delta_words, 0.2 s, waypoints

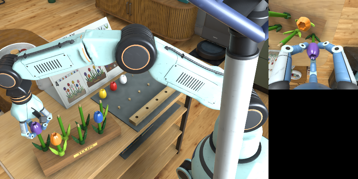R -338 658 511, 0 100 1, -93 0 -36, 28, tips 0 -22 145, 18 11 146, -19 11 146. Base. Camera 833, 0 68 73, 100 0 0

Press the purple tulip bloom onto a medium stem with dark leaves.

R up 14 close 15t500526485i468482478m532482478 B500500500
